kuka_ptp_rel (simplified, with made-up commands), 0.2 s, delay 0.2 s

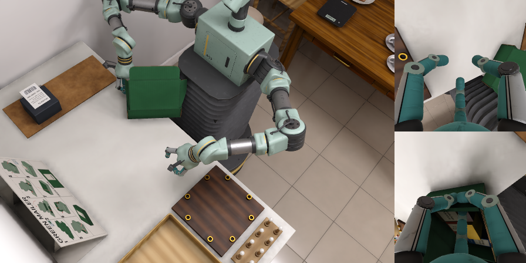R joints 73 65 -74 132 106 -91 -87, 411 -241 56, 22 24 -95, -98 3 -22, 4, tips 0 -10 144, 7 -3 140, -8 10 144. L joints 118 45 -120 93 -70 68 -54, 546 187 178, 10 -47 -88, 34 -82 47, 47, tips 0 32 147, 27 -16 147, -27 -16 147. Torso joints 262. Base. Camera 1044 561 1489, -43 -26 -86, -68 73 11

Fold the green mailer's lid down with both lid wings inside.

R: PTP_REL {A1 0.75, A2 -1.13, A3 -0.87, A4 -0.52, A5 -1.21, A6 -1.39, A7 6.53}
R: GRIP(17.0)
R: SET_index({index_x -1.2, index_y 0.1, index_z -0.5})
R: SET_middle({middle_x -1.2, middle_y -1.2, middle_z 0.4})
L: GRIP(47.5)
